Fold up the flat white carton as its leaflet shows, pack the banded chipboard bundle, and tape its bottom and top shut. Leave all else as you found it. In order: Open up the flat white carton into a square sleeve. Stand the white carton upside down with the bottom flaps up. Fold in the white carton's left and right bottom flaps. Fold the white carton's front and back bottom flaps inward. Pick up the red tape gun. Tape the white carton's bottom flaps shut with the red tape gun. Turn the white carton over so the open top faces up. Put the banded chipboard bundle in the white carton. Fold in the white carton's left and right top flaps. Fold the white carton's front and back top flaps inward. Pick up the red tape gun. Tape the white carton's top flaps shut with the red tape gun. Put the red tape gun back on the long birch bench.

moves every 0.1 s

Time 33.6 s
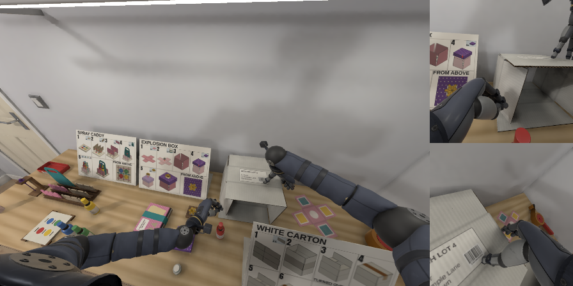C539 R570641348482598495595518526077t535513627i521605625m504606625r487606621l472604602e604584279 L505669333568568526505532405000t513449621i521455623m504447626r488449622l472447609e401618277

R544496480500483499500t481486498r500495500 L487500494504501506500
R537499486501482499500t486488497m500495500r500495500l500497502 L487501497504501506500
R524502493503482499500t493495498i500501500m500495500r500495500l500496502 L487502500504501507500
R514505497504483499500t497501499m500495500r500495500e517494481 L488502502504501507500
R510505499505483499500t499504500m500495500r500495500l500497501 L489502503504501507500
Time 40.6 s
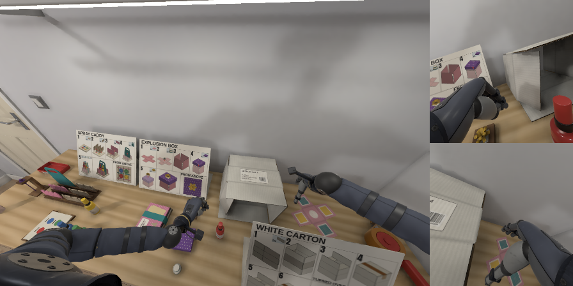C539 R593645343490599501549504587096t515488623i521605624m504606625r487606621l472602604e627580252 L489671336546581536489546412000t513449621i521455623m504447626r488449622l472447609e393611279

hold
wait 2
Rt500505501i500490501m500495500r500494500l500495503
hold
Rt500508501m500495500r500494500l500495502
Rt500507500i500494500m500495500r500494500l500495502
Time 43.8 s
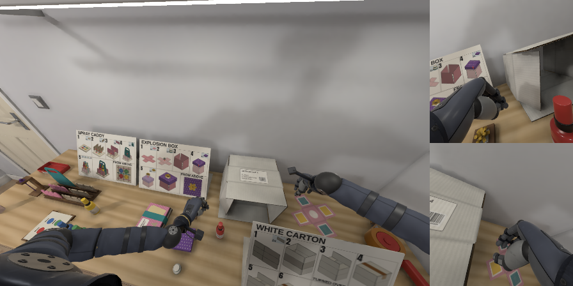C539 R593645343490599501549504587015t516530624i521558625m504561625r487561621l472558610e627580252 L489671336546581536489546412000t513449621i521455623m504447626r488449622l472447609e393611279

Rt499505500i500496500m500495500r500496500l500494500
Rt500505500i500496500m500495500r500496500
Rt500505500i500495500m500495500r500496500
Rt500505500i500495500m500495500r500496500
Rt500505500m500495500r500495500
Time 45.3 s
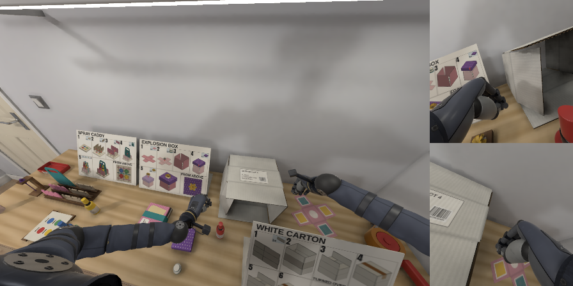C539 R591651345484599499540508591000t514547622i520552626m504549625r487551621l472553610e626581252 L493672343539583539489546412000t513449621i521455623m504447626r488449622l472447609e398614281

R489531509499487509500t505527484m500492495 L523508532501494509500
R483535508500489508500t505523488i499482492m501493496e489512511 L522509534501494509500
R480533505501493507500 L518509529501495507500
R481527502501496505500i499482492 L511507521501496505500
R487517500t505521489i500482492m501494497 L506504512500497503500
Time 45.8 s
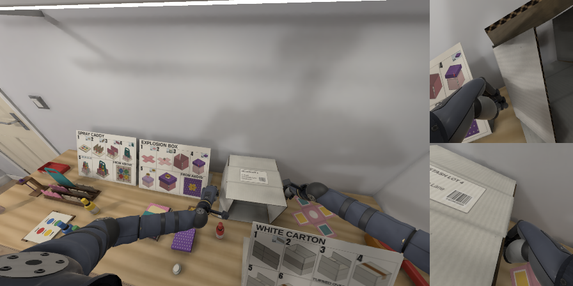C539 R582666347472596495525512596000t513548622i519553626m503549625r487551621l472553610e620589257 L502677357525587543491546412000t513449621i521455623m504447626r488449622l472447609e415620289

R494507499 L502500505
Rt505522489
Rt505523487i496484492m502493496
Rt505521488i496486493
Rt505521488i496485493
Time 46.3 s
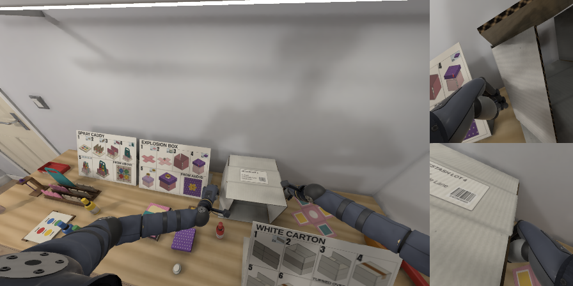C539 R581668347472596496524512596000t513551621i521549625m504551625r487551621l472553610e620590257 L502677359524587543492546411000t513449621i521455623m504447626r488449622l472447609e416620290

Rt506525484i498482491m501490495
R499500501t507526484 L501500500
R497500502 L503500500
R494500503 L506500501
R491500503t506525485i498483491 L509500501
R491497500499500501500t506524485 L508497498499500500500
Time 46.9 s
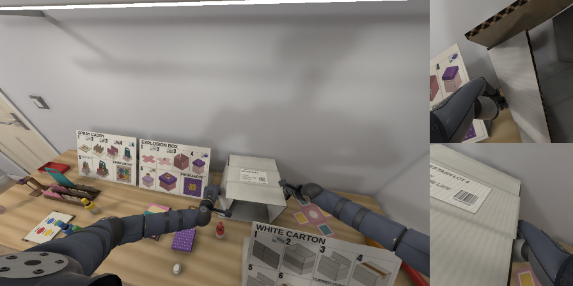C539 R579668348472596496525512596000t513550621i521548625m505551625r487551621l472553610e618591258 L504677359524587543492546411000t513449621i521455623m504447626r488449622l472447609e419621291

R492493495496500501500t506525485 L505492491496500500500
R494486492492500501500t506525484 L502485487492500501500e493492508
R495479491487500502500t506526484 L501477486486500502500
R497476493484500503500 L501472487482500502500
R498476495483499503500 L502472488481501502500
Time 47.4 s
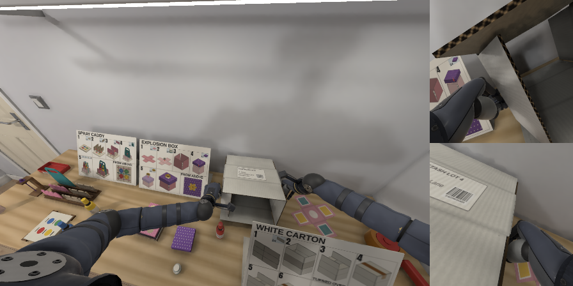C539 R577660344470593479525529592000t513551621i521547624m505551625r487551621l472553610e619585261 L505669353521594526492528404000t513449621i521455623m504447626r488449622l472447609e415616295

R499477496482499503500t506525485e494484518 L503473490481501502500
R500477498482499504500e491485520 L504473491480501502500
R500478500484500503500 L505474493480500503500
R501480501487500502500 L505475496481500503500
R502482502489499502500 L506476497481501502500
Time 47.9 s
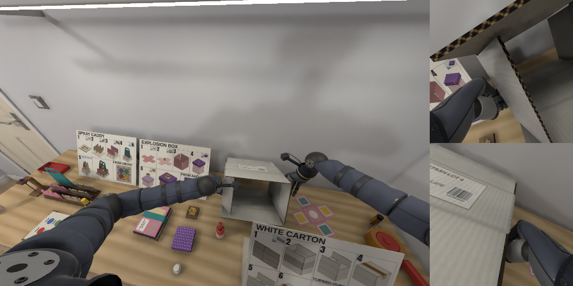C539 R579649342466581453523556580000t513551621i521547624m505551625r487551621l472553610e615579270 L505656348516598492491493401000t513449621i521455623m504447626r488449622l472447609e417609305

R502484503490499502500 L507477499480501502500
R503486504491500502500 L508479500480500502500
R504489505492500502500 L509480501481500502500e520487519
R506492505494500501500 L510483501481501503500
R507496505495499501500 L512485503481501503500
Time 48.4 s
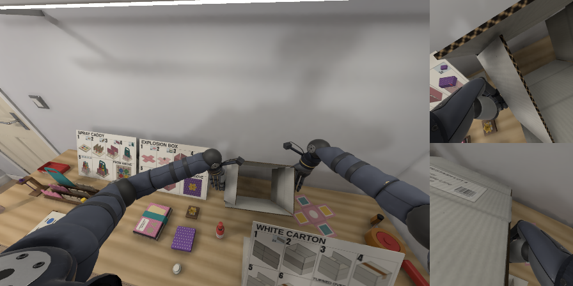C539 R581642344464573442521567571000t513551621i521547624m505551625r487551621l472553610e610576277 L508646347511591461492462408000t513449621i521455623m504447626r488449622l472447609e427602314

R511500507495499501500 L515489503482499502500
R515502509496498501500 L519492502484498501500
R515502510498496501500 L521495501489497501500
R513501511499495501500 L519497500495496500500
R509501508t506525484 L514499498499496499500
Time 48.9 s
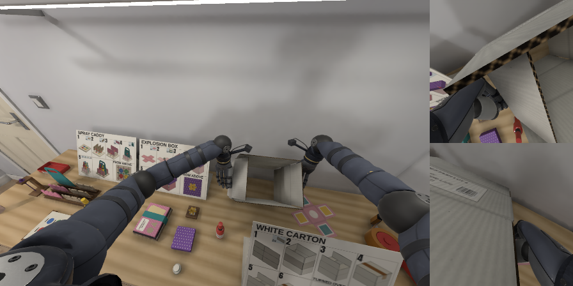C539 R590642348466568435517573567000t513550621i521547624m505551625r487551621l472553610e599575285 L516642347510578438497438422000t513449621i521455623m504447626r488449622l472447609e440599318

R502500504500498500500
Rt506526484 L504499499
hold
hold
hold
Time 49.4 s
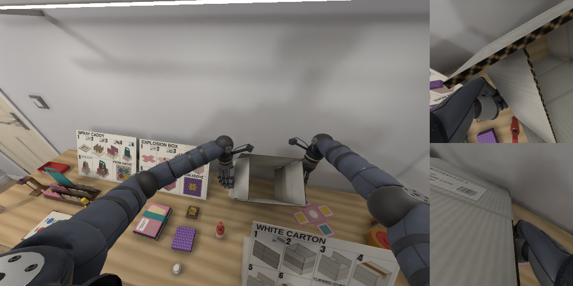C539 R592642349467568434516573567000t513550621i521547624m505551625r487551621l472553610e597575287 L518642347512578438498438422000t513449621i521456623m504447626r488449622l472447609e441599318

Li498513493
hold
hold
Li498513493
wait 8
R497497497 L502496496499500500500
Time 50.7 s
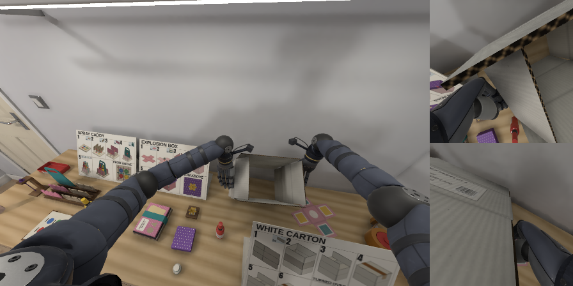C539 R592642349467568434516573567000t513550621i521547624m505551625r487551621l472553610e597575287 L518642347512578438498438422000t512449621i521455623m504447626r488449622l472447609e441599318

R497494493498500500500 L502493493497500500500
R497493487495500501500 L502492487493500500500
R496494482491500501500 L501494482489500500500
R495497479487500502500 L500497479486500501500
R495499479486500502500 L499499479485500501500
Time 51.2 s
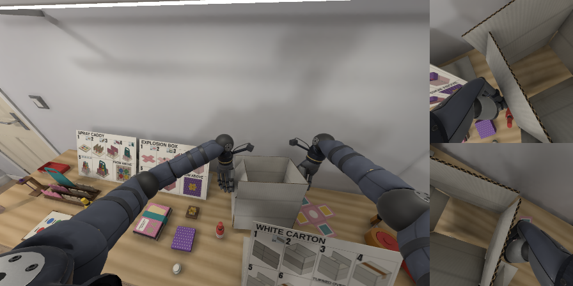C539 R591639343466561428516579559000t513551621i521547624m505551625r487551621l472553610e600575285 L517639340511570429499429430000t512449621i521455623m504447626r488449622l472447609e442600318

R495500483488500502500 L500500482487500501500e503500499
R496500487491500501500 L501500487491500500500e501498501
L502499493495500500500e501498502
R496499497499499501500
L502499499
